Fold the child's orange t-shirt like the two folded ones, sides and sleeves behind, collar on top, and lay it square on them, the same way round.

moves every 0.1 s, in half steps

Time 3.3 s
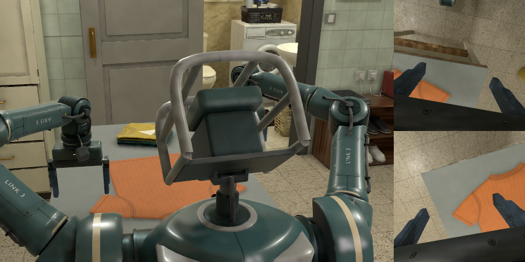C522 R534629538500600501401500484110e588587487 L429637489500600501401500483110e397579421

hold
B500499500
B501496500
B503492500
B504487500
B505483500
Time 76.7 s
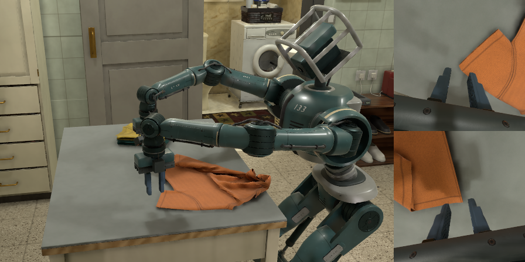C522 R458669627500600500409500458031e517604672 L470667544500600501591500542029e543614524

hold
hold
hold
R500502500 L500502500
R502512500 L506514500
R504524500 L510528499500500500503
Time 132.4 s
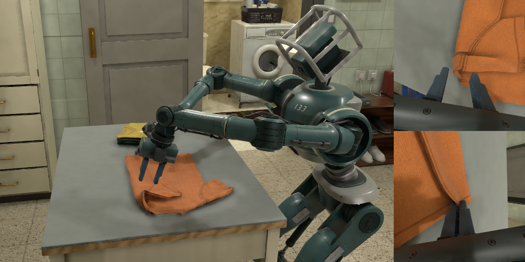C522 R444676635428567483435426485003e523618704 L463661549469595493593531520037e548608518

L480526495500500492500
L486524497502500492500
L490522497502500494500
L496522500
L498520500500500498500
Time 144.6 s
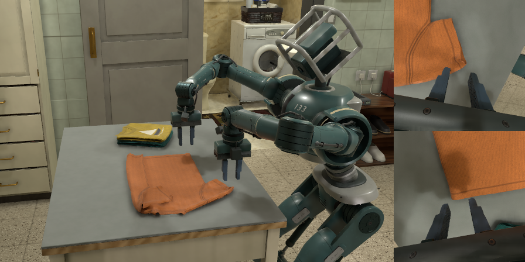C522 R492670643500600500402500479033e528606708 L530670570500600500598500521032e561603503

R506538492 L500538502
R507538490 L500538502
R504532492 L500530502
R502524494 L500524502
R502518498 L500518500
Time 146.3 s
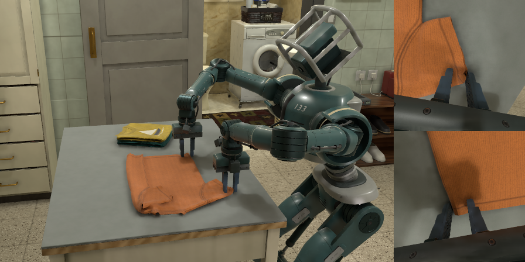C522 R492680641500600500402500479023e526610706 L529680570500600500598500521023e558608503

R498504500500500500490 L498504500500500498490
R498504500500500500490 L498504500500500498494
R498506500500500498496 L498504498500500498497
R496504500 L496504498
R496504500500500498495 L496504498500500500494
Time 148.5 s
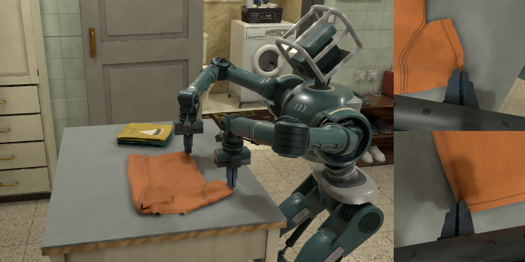C522 R494676641500600500402500479003e527609707 L531676571501600500598499521003e559606503

R532492506 L532490506
R534494508 L536492506500500496500
R534496508e513490515 L536494508502500496500
R534498508 L534496508502500496500
R534498508 L534496506500500496500
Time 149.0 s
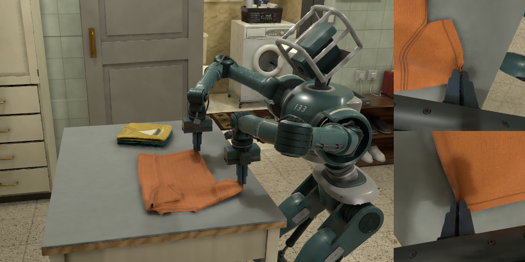C522 R503675643500600500402499479003e530607711 L539674573504600501598496521003e561605502

R534498508502500498500 L532496506500500496500
R534498508 L532498508500500496500
R534500506 L534498508500500496500
R534500506 L536498508500500494500
R534500508 L534498508
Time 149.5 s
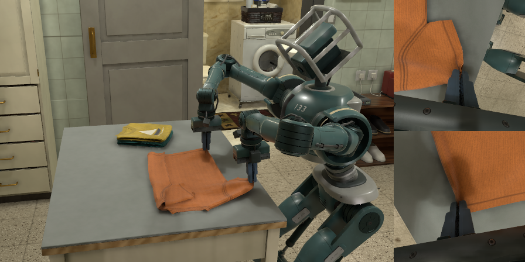C522 R512675645500600500402500479003e533607715 L548673575508600501597492521003e561604502

R532498508 L532500506502500496500
R530498508 L532498506502500496500e504492500
R530500506 L532498506500500494500
R528500506 L528498506
R526500506 L524500505500500496500
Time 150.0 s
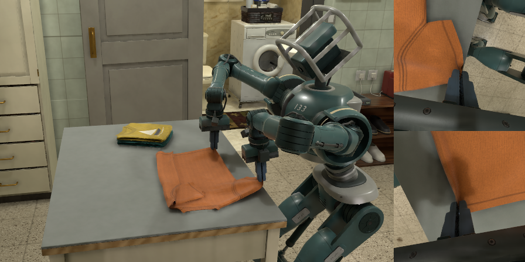C522 R519674646500600500402500479003e536607718 L556673576511599502597489521003e562603502

R524500505 L522498505502500496500
R522500505 L522498505
R518500503 L518500503500500498500
R514500503 L514500503500500498500
R508500502 L510500503
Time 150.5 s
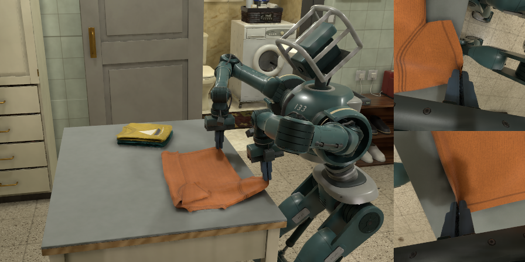C522 R524674647500600500402500479003e537608720 L561673577513599503597486521003e561603502

R504500502
L500500500
hold
hold
hold
R500498500500500498500 L500490500500500498500
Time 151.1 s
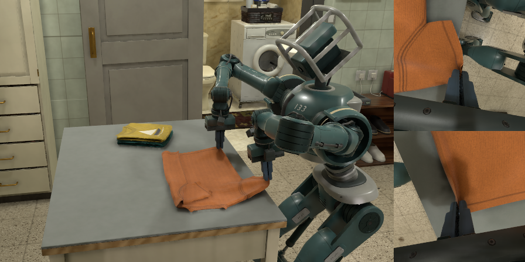C522 R524674648500600500402500479003e537608720 L561672577514599503597486521003e561603502

R500496500500500496500 L500482500
R498494500500500496500 L498476500500500496500
R498492498500500496500 L496476500
R498492498500500494500 L494474498502500496500
R496492500502500494500 L492472498502500496500
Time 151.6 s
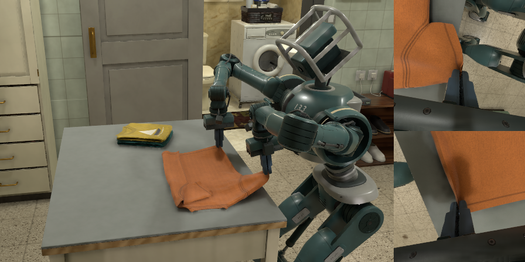C522 R524673647505600501402505479003e537607720 L560666577517599504596483521003e563601502

R496492500502500494500 L488470497500500496500
R496490498502500492500e496488494 L486470497500500496500
R494490498500500492500 L482470497500500496500
R492490498500500492500 L478468497500500496500
R490492499502500492500 L474468494500500496500e504488502
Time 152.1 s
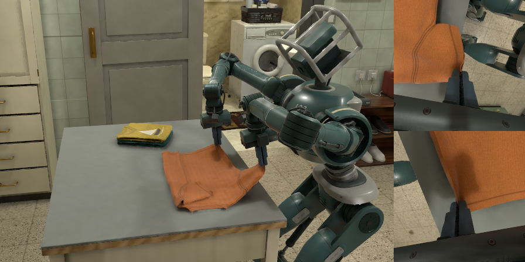C522 R523670647512599502403512479003e536606718 L555658576520598504596479521003e564600501

R488492497502500492500 L470468494502500494500
R486490497502500492500 L466470492502500494500
R484492497503500490500 L462472492500500494500
R484492497503500490500 L458472491500500496500
R484492495501500490500 L454474491500500496500
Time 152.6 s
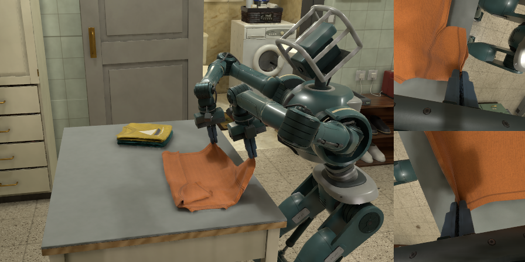C522 R519668646520598504404520479003e533605714 L546650574525597505595475521003e564598502

R482494495500500492500 L451476489500500494500
R480496497503500490500 L447480489500500494500
R478496497503500490500 L443484486502500494500e485500515
R476496495503500490500 L441488486502500494500e483500517
R476498495503500490500 L439492486500500496500e481502521
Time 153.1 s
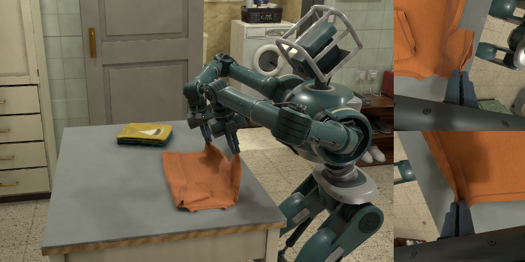C522 R513667645528596506406529480003e530605710 L531645571530595507593469520003e560599506

R476500495503500490500 L439496486500500496500e477506523
R476502495503500490500 L437500486500500494500e474510524
R476502495503500490500 L437504486502500494500e472512526
R476504495503500490500 L439510486502500494500e472514528
R476504497503500490500 L441514486500500496500e472514530
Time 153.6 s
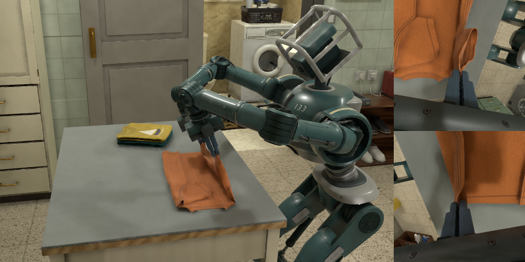C522 R507667644537592508410538481003e526606703 L515646567536593508591463520003e553601513

R478506497501500490500 L443518488500500496500e472516532
R480506497501500490500 L445520489500500496500e472516534
R480508495502500492500 L449524489500500494500
R482508495502500492500 L453526489500500496500
R484510497503500490500 L457530489502500496500
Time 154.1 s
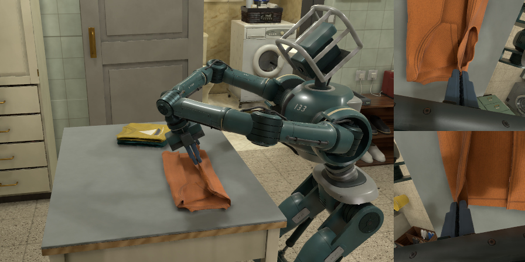C522 R502669643545589510413546481003e522609697 L501652564540591508589459520003e546606522

R484508497503500490500 L460530492502500496500
R486510497502500492500 L464532492500500496500
R488510497502500492500 L468532492500500496500
R490510499502500492500 L472534494500500496500
R492510498500500492500 L476534495500500496500
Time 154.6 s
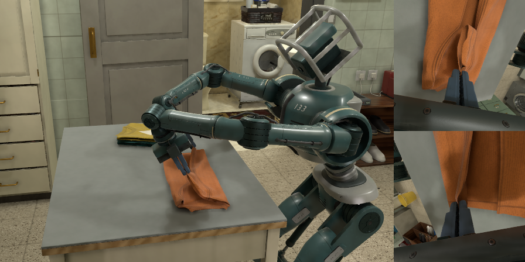C522 R499672642552585511417553482003e519612692 L493661562544589509587455519003e540613531

R492510498500500492500 L480532497500500496500
R494508498502500494500 L484530497500500496500
R496510500502500494500 L488532497500500496500
R496508500500500494500 L490530497
R498508500500500494500 L492528500500502498500
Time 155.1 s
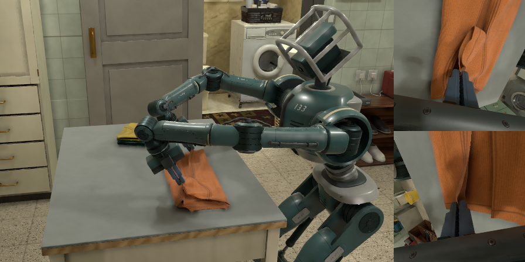C522 R497674642557581512421559483003e518615688 L489669562547588510586452519003e537619539

R498508500502500494500 L494524500502502498500
R498508500 L498524500502500496500
R498506500500500496500 L498520498
L500512500
hold
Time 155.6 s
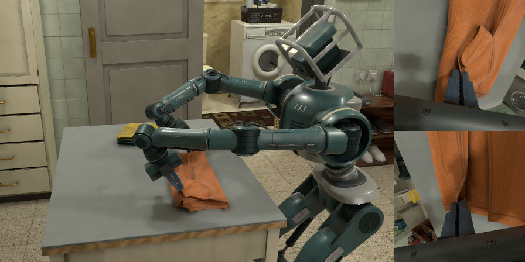C522 R497675642560579513423561483003e517617686 L489673562549587511585450518003e536623543

hold
hold
L504502500500500498500
L508502500
L508502502500500498500
R498500500500500500515 L506500502500500498517
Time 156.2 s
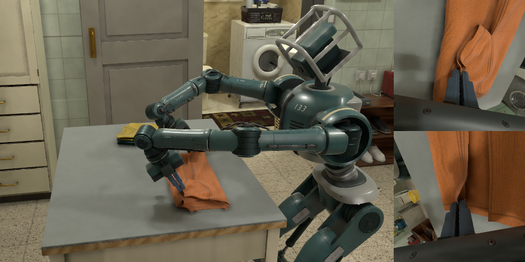C522 R497675642560579513423561483003e517617686 L490674562550586511584449518003e537623541

hold
hold
hold
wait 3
L500500500500500502500
R498500498 L498500500
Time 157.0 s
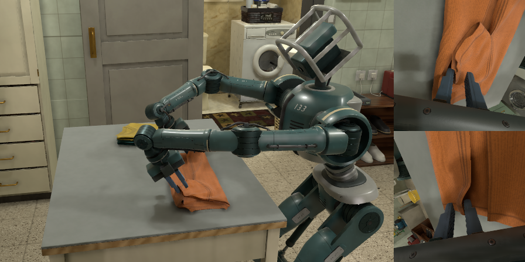C522 R497675642560579513423561483018e517617686 L491674562550586511584449518020e537623540

R496500498
R496500500 L496500500500500502500
R492500500500500502500 L494498498500500504500
R488498497500500506503 L490498497498500508503
R480496495500500508500 L484498497497500510500
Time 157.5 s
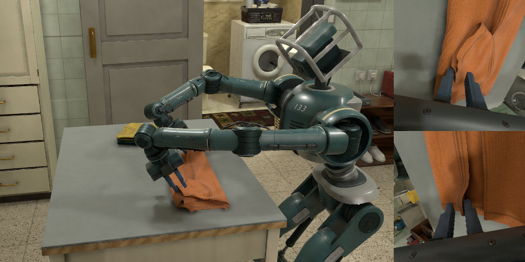C522 R495675641559580513422560483018e517617685 L489673562547588510586452519023e537622540

R476494497498500508500 L482496497497500510500
R476494495498500506500 L480494497497500510500
R478492495500500506500 L480492495497500510500
R482492495500498508500 L482490495499500510500
R486490497497500510504 L488490497499500510503
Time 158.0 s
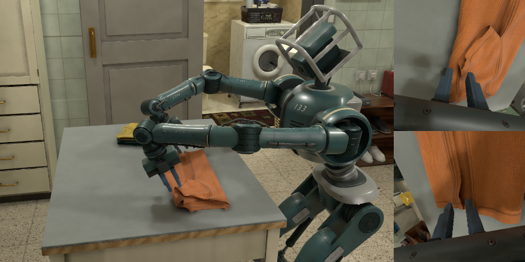C522 R489673640553584512418555482021e516616682 L484672561539592508590460519023e537620541

R490488495497500514500 L492488498497500512500
R494484496495500518507e509472521 L496486498497500514503
R496480494495500522500 L496480498497500514500
R496476494495500522500 L498476498497500514500
R496470494495500522500 L498472498497500516500
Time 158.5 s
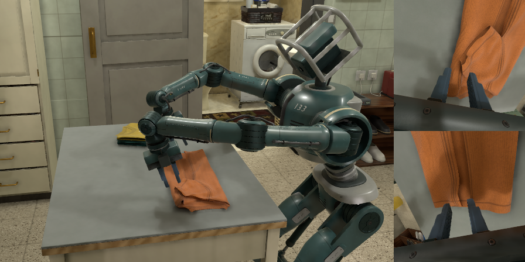C522 R488669639539592509410540480028e518609687 L483667560528596506594472520029e539615533

R498466492495500522505 L500470496497500516505
R500460492495500524500 L500464496497500514500
R501458490495500522503 L500462496497500514500
R503454490497500522500 L502460496497500516500e520464475
R505456490497500520500 L504462496497500514500
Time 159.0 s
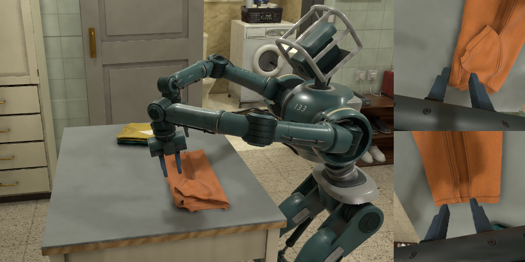C522 R487659637520598504404520479036e523602694 L483658559514599503597486521034e544607526

R504470494497500514500 L502474496498500508500
L500490500500500502503
hold
hold
hold
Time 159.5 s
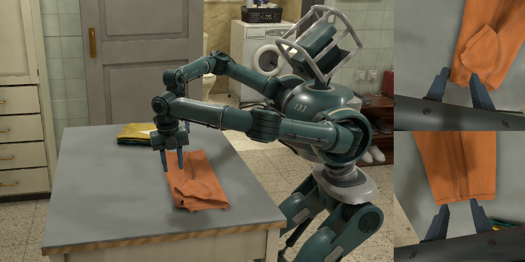C522 R488655636513599503403514479036e524600695 L483655559511599502597489521037e545605524

hold
B499502498
B498508493
B496516487
L500500498 B496519485
B497516488
